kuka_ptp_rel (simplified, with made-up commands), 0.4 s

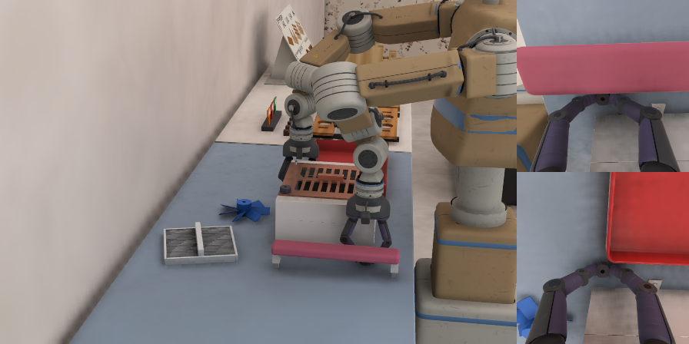R joints 85 11 -119 68 -60 5 -30, 437 -184 798, 0 0 -100, -100 0 0, 16, tips 0 -17 145, 0 16 146. L joints 86 16 -125 119 -59 -21 9, 251 178 799, 0 0 -100, 100 0 0, 16, tips 0 17 145, 0 -16 146. Torso joints 534. Base. Camera 219 1773 1576, 16 -93 -35, -99 -17 0

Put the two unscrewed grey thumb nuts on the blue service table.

R: PTP_REL {A1 -0.11, A2 -0.16, A3 -0.07, A4 -0.41, A5 0.08, A6 0.12, A7 -0.18}
R: GRIP(25.4)
R: SET_thumb({thumb_x 0.0, thumb_y -27.2, thumb_z 10.2})
R: SET_index({index_x 0.0, index_y 36.2, index_z 16.5})
L: PTP_REL {A1 -0.10, A2 -0.15, A3 0.01, A4 -0.14, A5 0.01, A6 -0.02, A7 0.03}
L: GRIP(25.4)
L: SET_thumb({thumb_x 0.0, thumb_y 26.3, thumb_z 9.2})
L: SET_index({index_x 0.0, index_y -35.1, index_z 15.5})
